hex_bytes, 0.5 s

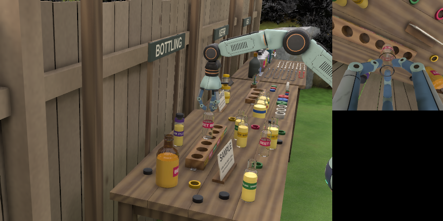R 218 508 1715, 1 100 0, -45 0 -89, 24, tips 0 -21 145, 17 10 145, -17 10 145. Base. Camera 743, 1 30 96, 100 -4 0

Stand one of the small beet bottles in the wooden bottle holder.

78D9D3930800800800EE98008008008008008007F27EE80C800800800
